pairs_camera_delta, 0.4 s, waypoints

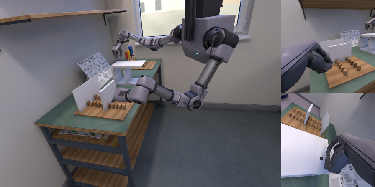R -216 -346 1497, 8 88 46, -65 40 -64, 3, tips 16 33 108, 22 57 109, 5 45 64, -12 42 58, -28 39 52. L -105 24 917, -6 37 93, 90 42 -11, 0, tips 14 -39 123, 20 -48 125, 5 -50 124, -11 -51 122, -37 -88 109. Base. Camera 1417, -11 -88 -47

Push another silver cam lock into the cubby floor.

R: position x=+0 y=+12 z=+5 grip=-3 thumb thumb_x=+1 thumb_y=+3 thumb_z=-1 index index_x=+0 index_y=-4 index_z=-2 middle middle_x=+0 middle_y=+0 middle_z=+0 ring ring_x=+0 ring_y=-1 ring_z=+1 little little_x=+0 little_y=+0 little_z=+0 | L: position x=+0 y=+0 z=+0 thumb thumb_x=+0 thumb_y=-3 thumb_z=+0 index index_x=+0 index_y=-2 index_z=+0 middle middle_x=+0 middle_y=+1 middle_z=+0 ring ring_x=+0 ring_y=+0 ring_z=+0 little little_x=+0 little_y=+0 little_z=+0 | base forward=+0 left=+0 turn_left=+0.0
